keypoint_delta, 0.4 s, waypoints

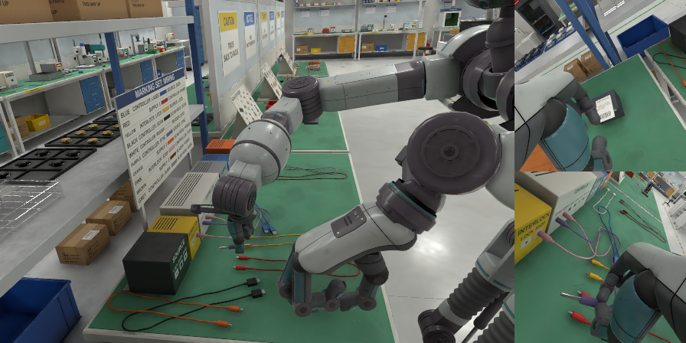R -70 600 842, 1 100 -1, 16 1 99, 0, tips 24 44 133, 29 64 135, 9 55 84. L 78 366 362, -1 100 -1, 100 1 4, 10, tips 24 -37 133, 26 -80 135, 9 -54 93. Base. Camera 675, -2 40 92, 100 5 0

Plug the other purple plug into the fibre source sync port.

R479521480497500500502500499t501503499i500497498m500500499 L500500500496501501505501501t500500500i500500500m500500500 B500500500
